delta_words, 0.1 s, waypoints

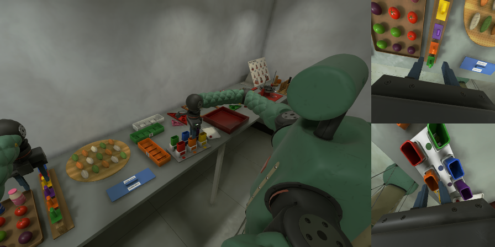R 52 596 815, 0 100 0, -29 0 96, 26. L -516 513 407, 0 100 0, 74 0 67, 46. Base. Camera 1515, 1 54 84, 100 -2 0

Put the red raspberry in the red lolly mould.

R right 21 up 16 away 21 tipaway 0 L right 0 tipaway 0 B500500500
